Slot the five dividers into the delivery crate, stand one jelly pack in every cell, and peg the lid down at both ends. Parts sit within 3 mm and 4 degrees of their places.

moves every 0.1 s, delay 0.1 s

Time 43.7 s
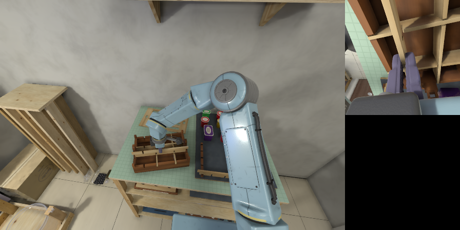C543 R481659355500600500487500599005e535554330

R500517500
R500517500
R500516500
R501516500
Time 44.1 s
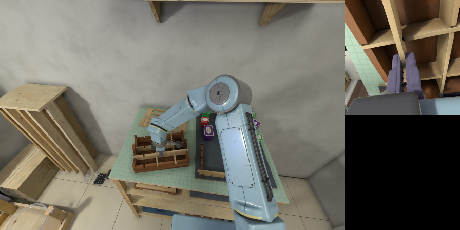C543 R481666355501600501487500599005e533558332

R502512500
hold
hold
R500500500500500499514
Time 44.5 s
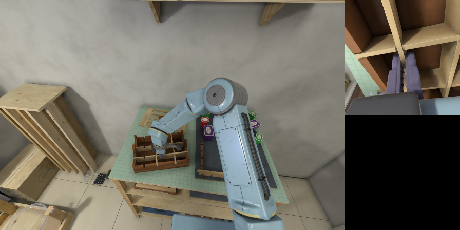C543 R481670355499600501487499599005e532560334

Re501502501
hold
hold
hold
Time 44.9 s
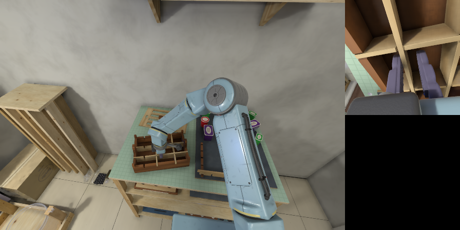C543 R481670355500600500487500599020e533561334

R501499499
R501495498
R500484499
R502472499
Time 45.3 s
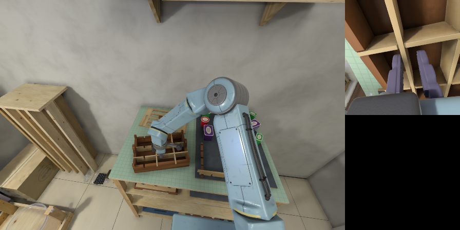C543 R481669355500600500487500599020e533560334

R514466498500501500500
R528468495500503500500
R542481492500504500500
R551494490500505500500
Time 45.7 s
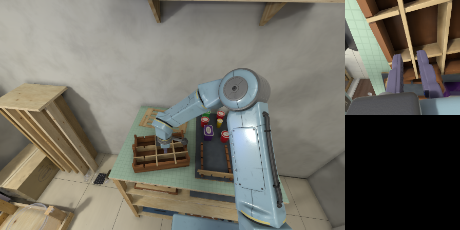C543 R489655353500600501490499600020e540550327

R554502490500505500500
R554503490499506500500e534489487
R554504490499506500500e534491487
R554504490500505500500e532492484
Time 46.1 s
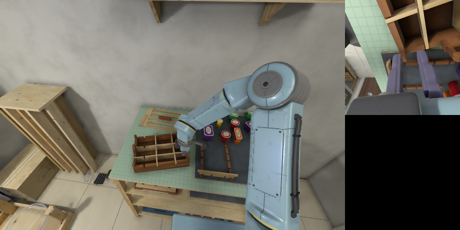C543 R513656349500600500499500600020e554544320

R554504489500505500500e530492483
R555504489500505500500
R554504490500505500500
R553504490500505500500
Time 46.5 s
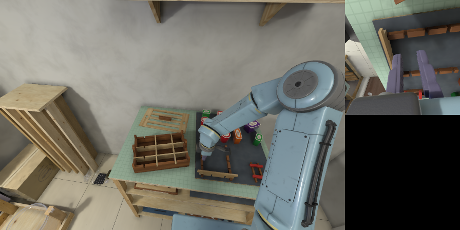C543 R536658344500600501506499600020e567540313

R547503491500505500500
R539503492500504500500
R527502495500503500500
R516501498
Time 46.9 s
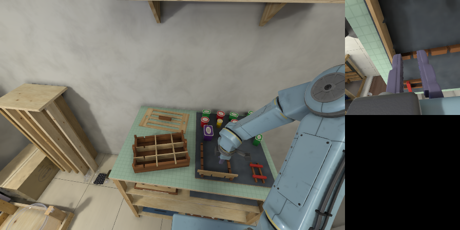C543 R555659340500600500513500599020e578539306

R506500499
R501500500
hold
hold
R494506492
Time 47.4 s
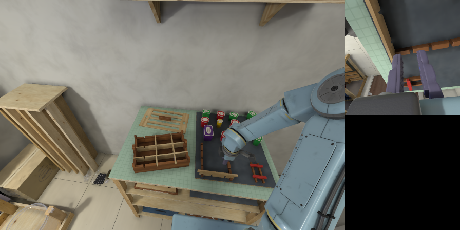C543 R558660340500600500514500599020e580539304

R487512484
R482516479
R483518479500501499500e472503517
R488520486e475507520
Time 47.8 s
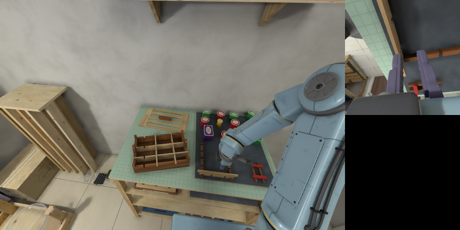C543 R553664334500600501514499599020e574539308

R495519495499500500500e480510520
R499516501e487510517
R500511503e492508512
R501506503e496504506
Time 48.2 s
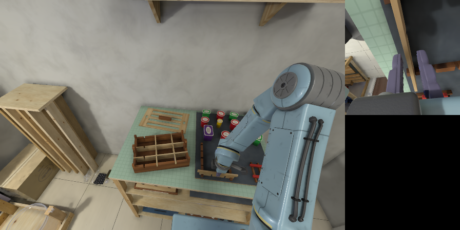C543 R550672331500600500514500599020e566542316

Re499501502
hold
hold
R500500500500500500480
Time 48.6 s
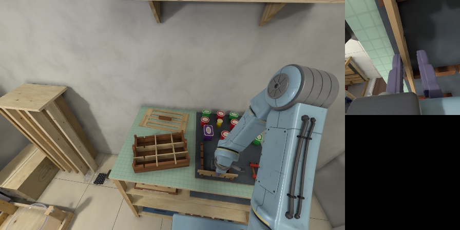C543 R550673332500600500514500599020e565544318

hold
hold
hold
hold
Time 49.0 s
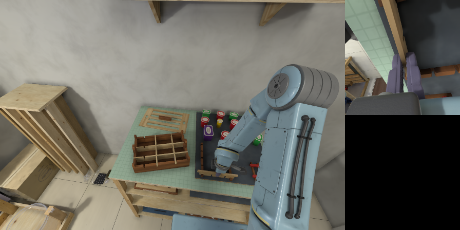C543 R550673332500600500514500599006e565544318

hold
R500497499
R500485500
R499471500
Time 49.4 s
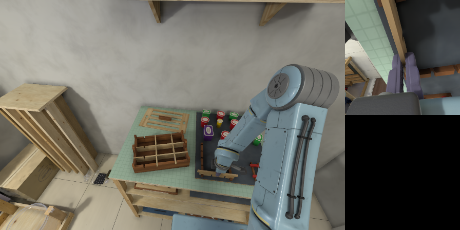C543 R551673332500600500514500599005e565543317

R499458501501501500500
R495451502501502500500
R480458507500508500500
R463471512499514500500
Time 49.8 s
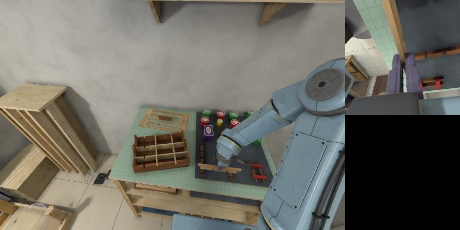C543 R549656332501600501516499599005e572534301

R453485516499518500500
R452495516499519501500
R451501516500520501500
R451504516500520500500
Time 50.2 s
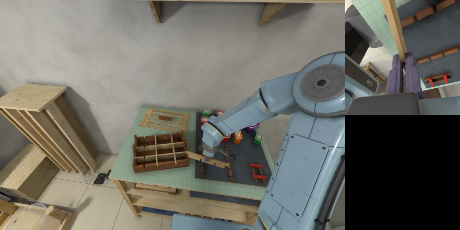C543 R532648338501600500539500592005e563532302

R451505515500519500500e470512523
R452506516500519500500e470514523
R452506517500519500500
R452506516500519500500
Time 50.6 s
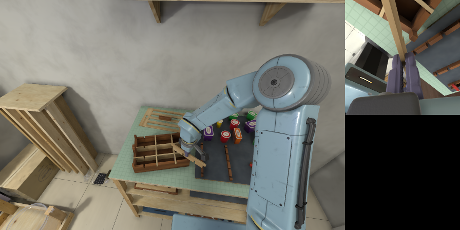C543 R510650345500600500564500577005e549536312

R452506516500519500500
R452506516500519500500
R452506516500519500500
R452506515500519500500
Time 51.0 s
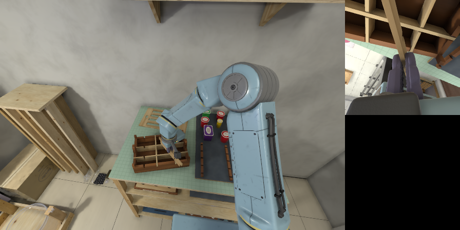C543 R490653352500600500584500555005e534543319

R452506516501519500500
R453506516501519500500e467521510
R458505514500517500500
R464504511500514500500
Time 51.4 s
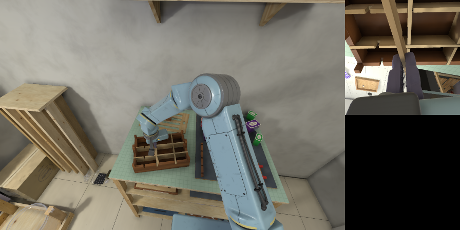C543 R469655359500600500596499529005e519551324

R475503507500510501500
R486502505500506501500
hold
hold
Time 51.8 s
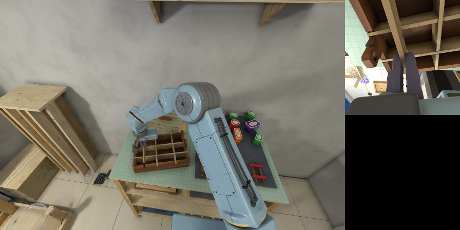C543 R457657363500600500599500513005e510557325

hold
R500499500
R499501500
R499506500501500499500
R500511500
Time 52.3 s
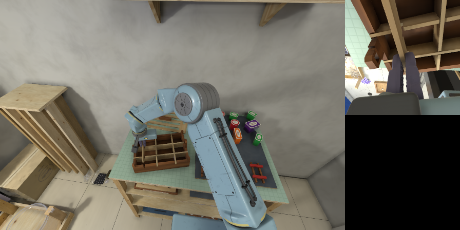C543 R457657363500600500599500513005e510558326

R500515500
R501517500
R500517500
R500516500
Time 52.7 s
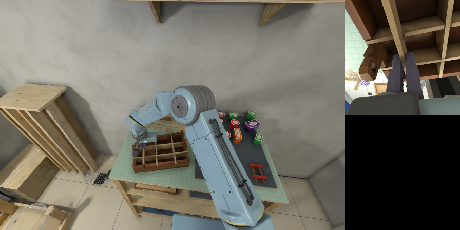C543 R457663363501600500599499513005e508561327

R500516500
R500515500
R500509500
hold
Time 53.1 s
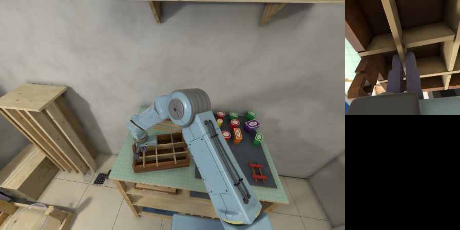C543 R457670363501600501599499513005e506564329

hold
hold
R500500500500501500512
hold
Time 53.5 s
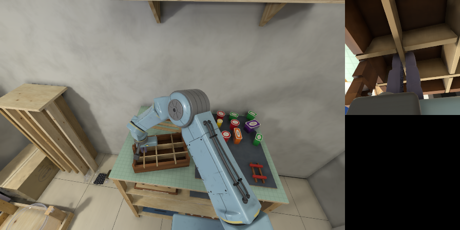C543 R457670363500600501599499513005e506565329

R500500500500500500500
hold
hold
R499498499
R498490499
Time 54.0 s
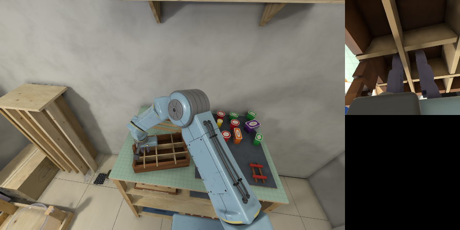C543 R457670363500600501599499512018e506565329

R498477500
R508471505500498500500
R525473513500494500500
R540482520500491500500
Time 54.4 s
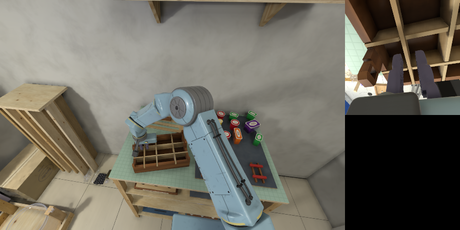C543 R458662364500600501599499513018e509560327

R546491524500489500500
R548497525500488500500e538499511
R550500526500488500500
R550500525500488500500
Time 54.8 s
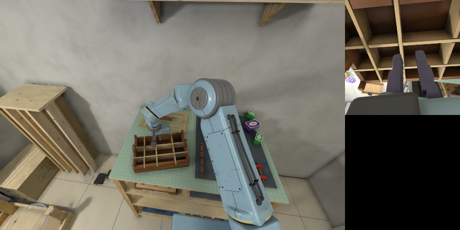C543 R476657373500600501596499529018e523556329

R549499525500488500500
R549499525500488500500
R549500526500488500500
R549500525500489500500
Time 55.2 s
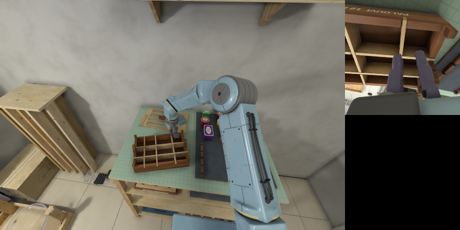C543 R498657384500600501589499546018e538558333

R549499525500489500500
R550499525500488500500
R550499525500488500500
R549500525500488500500
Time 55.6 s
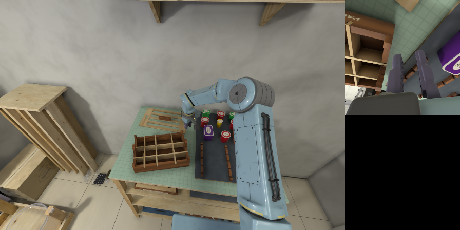C543 R519656395500600500580500561018e552561335

R549500526500488500500
R549500525501488500500e528517505
R549499525501489500500e526519505
R549499525500489499500e522521506
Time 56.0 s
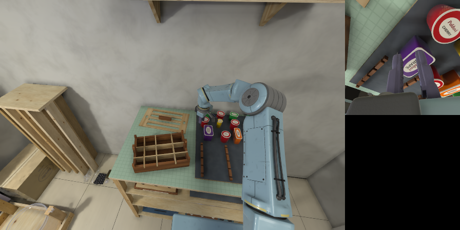C543 R541656406500600500567500574018e564568337

R548500525500488499500e518523507
R550500525500488500500
R550500525500488500500
R546500524500489500500
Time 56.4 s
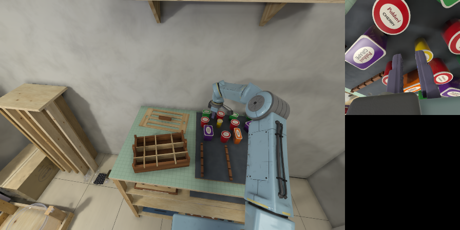C543 R562656416500600500554500584018e573578341

R539500521500490500500
R530500515501492500500
R519500509501495499500
R510500504
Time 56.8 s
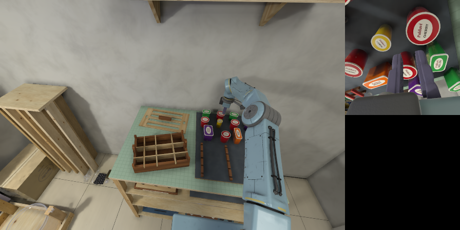C543 R579656425499600500541500591018e575591345

R503500502500499500500
hold
hold
hold
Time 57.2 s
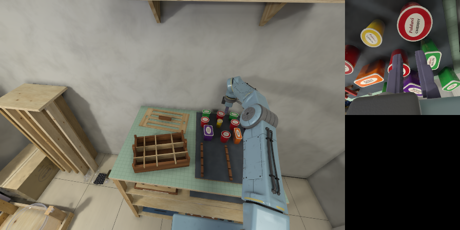C543 R582656426500600500539500592018e574594346

R500500500500500500540
R500500500500500500540
R500500500500500500540
R500500500500500500537
hold
